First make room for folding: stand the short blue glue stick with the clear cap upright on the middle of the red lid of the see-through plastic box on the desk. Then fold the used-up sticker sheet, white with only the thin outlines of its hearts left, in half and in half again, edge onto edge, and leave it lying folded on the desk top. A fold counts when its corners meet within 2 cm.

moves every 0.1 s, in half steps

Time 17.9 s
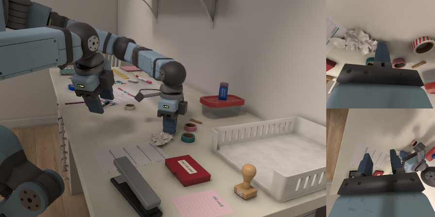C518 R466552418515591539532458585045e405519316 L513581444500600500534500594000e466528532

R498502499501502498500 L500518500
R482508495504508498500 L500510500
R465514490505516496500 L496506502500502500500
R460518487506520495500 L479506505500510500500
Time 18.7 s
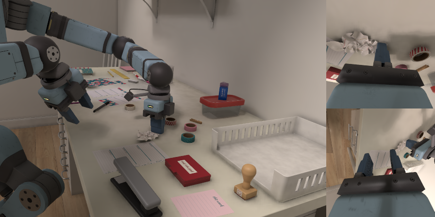C518 R452558413531585541548448571045e394526306 L502582446500600499552501586000e465528538

R460516487506520495500 L452506505502524501500
R460518487506520495500 L451506500502522501500
R460518487506520495500 L452506495502520501500
R460516487506520495500 L454506489502516501500
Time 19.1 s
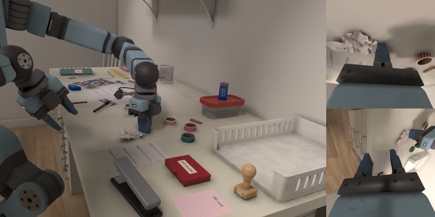C518 R443561410542582540556442560045e386531300 L492582446500600500565500576000e463528541

R462518488509520494500 L454506485502514501500
R469520493509520494500 L452506481499512502500
R477522498506518495500 L453506477499510502500
R486524510505518496500 L455506473502512501500e505502482
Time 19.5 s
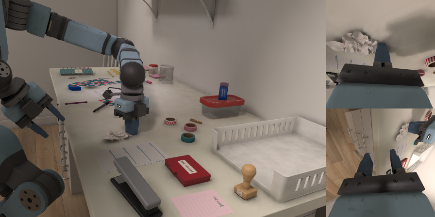C518 R437566409551577538561437547045e379539298 L482582441500600499571500571000e463530540

R493528517505516496503 L454506472502512501500e506504477
R499530522505514496500 L454506472500512500500e505506479
R504528522503514495500 L454506472500512500500
R502518514502510497500 L454506472502510501500
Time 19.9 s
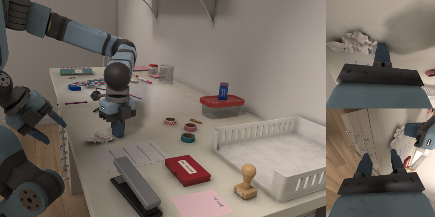C518 R437572414557574534564433538048e378548303 L472582435500600500577500564000e465530535

L451506473500510503500
R500500500 L454506472499512502500
L457506474500512500500
L474506484
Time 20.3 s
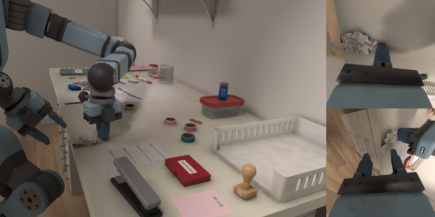C518 R436572414558574534564433538048e378549304 L463582429500600500582500558000e465532530

L490506493
hold
hold
R508516499500500500497 L499510502
